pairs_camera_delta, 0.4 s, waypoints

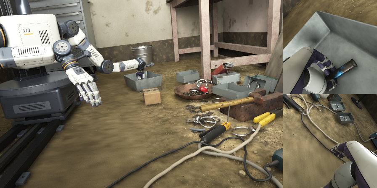R -204 24 839, 12 95 28, 73 11 -68, 96, tips 15 -12 123, 21 106 124, 4 106 125, -13 107 122, -28 104 102. L 18 -96 1862, 12 95 29, 9 28 -96, 12, tips 14 -31 124, 24 -58 126, 6 -58 125, -10 -43 56, -22 -42 51. Base. Camera 460, -12 -95 -28

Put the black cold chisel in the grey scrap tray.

L: position x=+0 y=-2 z=-1 grip=+1 thumb thumb_x=+0 thumb_y=+2 thumb_z=+0 index index_x=+0 index_y=-2 index_z=+0 middle middle_x=+0 middle_y=-2 middle_z=+0 ring ring_x=+0 ring_y=+1 ring_z=+0 little little_x=+0 little_y=+0 little_z=+0 | base forward=+0 left=+0 turn_left=+0.0
